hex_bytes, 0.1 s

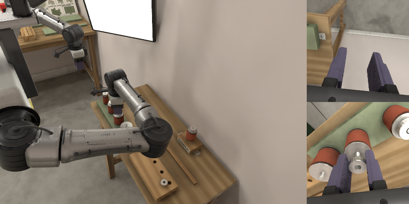R -122 722 728, 0 100 0, -12 0 99, 25. L -346 654 973, 0 100 0, -46 0 89, 35. Base. Camera 842, 4 67 74, 100 -6 0

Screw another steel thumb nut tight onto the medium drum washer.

7F67FB80D8007FF6CED398008008008008008009FD800800800
